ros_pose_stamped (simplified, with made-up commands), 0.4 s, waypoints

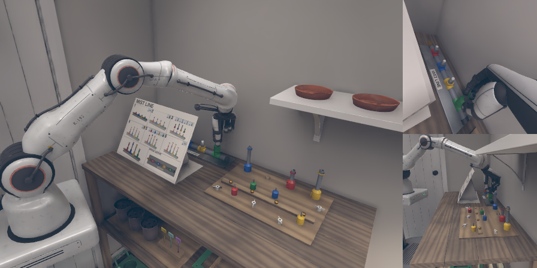R 803 119 111, 0 0 -100, 62 78 0, 23, tips 21 44 177, 34 88 178, 9 89 178, -14 57 93, -30 55 85. Base. Camera 110 -727 639, 52 74 -41, 82 -57 2
pose: {position: {x: 0.8029, y: 0.1187, z: 0.1110}, orientation: {x: -0.331, y: -0.944, z: -0.001, w: 0.000}}
gripper: {position: 0.0227}
thumb: {thumb_x: 0.0211, thumb_y: 0.0443, thumb_z: 0.1765}
index: {index_x: 0.0336, index_y: 0.0878, index_z: 0.1778}
middle: {middle_x: 0.0093, middle_y: 0.0887, middle_z: 0.1782}
ring: {ring_x: -0.0136, ring_y: 0.0572, ring_z: 0.0935}
little: {little_x: -0.0300, little_y: 0.0552, little_z: 0.0849}
base: {forward: 0.0000, left: 0.0000, turn_left: 0.000}

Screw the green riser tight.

pose: {position: {x: 0.8020, y: 0.1198, z: 0.1097}, orientation: {x: -0.341, y: -0.940, z: -0.001, w: 0.003}}
gripper: {position: 0.0121}
thumb: {thumb_x: 0.0211, thumb_y: 0.0493, thumb_z: 0.1765}
index: {index_x: 0.0336, index_y: 0.0838, index_z: 0.1778}
middle: {middle_x: 0.0093, middle_y: 0.0827, middle_z: 0.1782}
ring: {ring_x: -0.0137, ring_y: 0.0572, ring_z: 0.0928}
little: {little_x: -0.0302, little_y: 0.0556, little_z: 0.0844}
base: {forward: 0.0002, left: 0.0000, turn_left: -0.001}
